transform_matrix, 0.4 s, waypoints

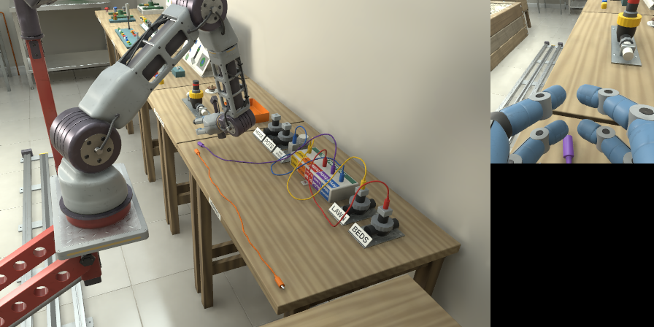R 664 372 940, -18 89 -41, 98 21 2, 9, tips 18 -13 147, 18 12 146, -18 12 147, -18 -12 146. Base. Camera 240 -952 1602, 35 78 -51, 92 -40 2
matrix: -0.102 0.978 -0.185 0.664 0.398 0.210 0.893 0.372 0.912 0.017 -0.411 0.940; gripper: 0.009; thumb: 0.018 -0.013 0.147; index: 0.018 0.012 0.146; middle: -0.018 0.012 0.147; ring: -0.018 -0.012 0.146
base: 0.000 0.000 0.000

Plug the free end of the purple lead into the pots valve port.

matrix: -0.204 0.886 -0.416 0.661 0.356 0.463 0.812 0.358 0.912 0.017 -0.410 0.884; thumb: 0.018 -0.012 0.147; index: 0.018 0.013 0.146; middle: -0.018 0.013 0.147; ring: -0.018 -0.013 0.146
